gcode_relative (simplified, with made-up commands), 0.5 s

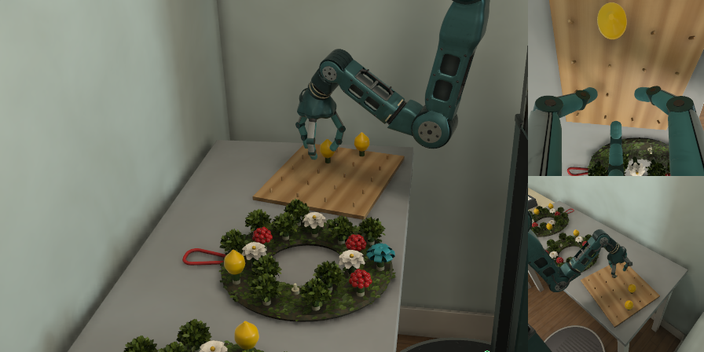R 407 -150 958, 0 0 -100, -73 69 0, 61, tips 0 -39 152, 34 19 152, -34 20 153. Base. Camera 331 1445 1695, 12 -88 -45, -99 -10 -7

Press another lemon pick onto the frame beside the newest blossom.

G91 G1 X-17.4 Y-90.9 Z-6.3 A0.1 B0.4 C-10.7 S61.2
